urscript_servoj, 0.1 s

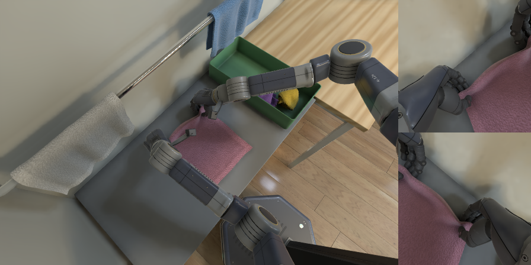R joints 36 71 -103 75 50 -41 49, 600 -126 15, -2 10 -99, 98 18 0, 12, tips 17 39 120, 21 63 124, 4 67 124, -13 67 122, -27 68 110. L joints -40 39 47 71 -13 -64 -15, 610 63 15, -2 -10 -99, -99 17 0, 17, tips 16 -35 122, 21 -66 124, 4 -69 125, -12 -68 122, -28 -70 109. Torso joints 559. Camera 315 171 775, 28 -28 -92, -74 -67 -3
servoj([0.6352, 1.2320, -1.8035, 1.3175, 0.8654, -0.7140, 0.8634]) # right
rq_move(224) # right
set_thumb([0.017, 0.039, 0.120]) # right
set_index([0.021, 0.063, 0.124]) # right
set_middle([0.004, 0.067, 0.124]) # right
set_ring([-0.013, 0.067, 0.122]) # right
set_little([-0.027, 0.068, 0.110]) # right
servoj([-0.6903, 0.6877, 0.8260, 1.2319, -0.2269, -1.1179, -0.2658]) # left
rq_move(210) # left
set_thumb([0.016, -0.035, 0.122]) # left
set_index([0.021, -0.066, 0.124]) # left
set_middle([0.004, -0.069, 0.125]) # left
set_ring([-0.012, -0.068, 0.122]) # left
set_little([-0.028, -0.070, 0.109]) # left
set_torso([0.559])

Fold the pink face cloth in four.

servoj([0.6412, 1.2303, -1.8043, 1.3279, 0.8577, -0.7176, 0.8685]) # right
rq_move(243) # right
set_thumb([0.016, 0.041, 0.120]) # right
set_index([0.020, 0.059, 0.123]) # right
set_middle([0.004, 0.063, 0.124]) # right
set_ring([-0.013, 0.063, 0.122]) # right
set_little([-0.027, 0.065, 0.110]) # right
servoj([-0.6945, 0.6822, 0.8273, 1.2400, -0.2244, -1.1198, -0.2654]) # left
rq_move(239) # left
set_thumb([0.016, -0.042, 0.120]) # left
set_index([0.021, -0.060, 0.123]) # left
set_middle([0.004, -0.064, 0.124]) # left
set_ring([-0.012, -0.064, 0.122]) # left
set_little([-0.027, -0.066, 0.109]) # left
